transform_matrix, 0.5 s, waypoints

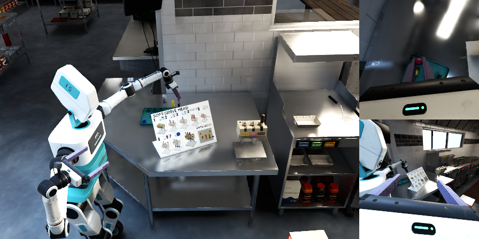R 274 -287 443, 43 90 -7, 87 -43 -23, 128. L 485 780 159, 33 23 -92, 58 -81 0, 20. Base. Camera 866 -1317 1397, -15 81 -56, 99 15 -4
right matrix: 0.234 0.872 0.430 0.274 -0.037 -0.434 0.900 -0.287 0.972 -0.226 -0.070 0.443; gripper: 0.128
left matrix: 0.745 0.581 0.328 0.485 0.532 -0.814 0.234 0.780 0.403 0.000 -0.915 0.159; gripper: 0.020
base: 0.000 0.000 0.000

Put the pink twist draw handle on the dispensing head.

left matrix: 0.744 0.582 0.327 0.492 0.532 -0.813 0.237 0.711 0.404 -0.002 -0.915 0.331; gripper: 0.000
